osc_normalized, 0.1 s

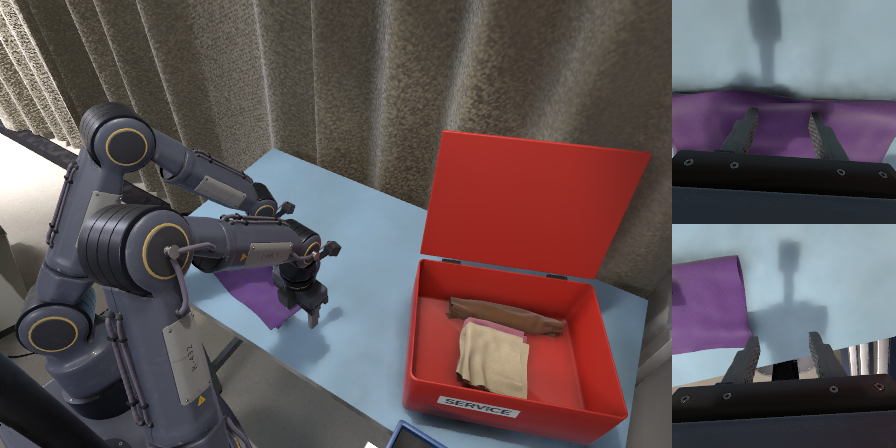R 397 -62 87, 0 0 -100, -5 -100 0, 54. L 470 127 18, 0 1 -100, -5 -100 -1, 56. Base. Camera 66 -437 868, 53 45 -72, 65 -76 0

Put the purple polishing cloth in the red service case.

[0.000, 0.000, 0.000, 0.000, 0.000, 0.000, 0.01, -0.003, 0.005, -0.010, 0.000, 0.000, 0.000, -0.03, 0.000, 0.000, 0.000]
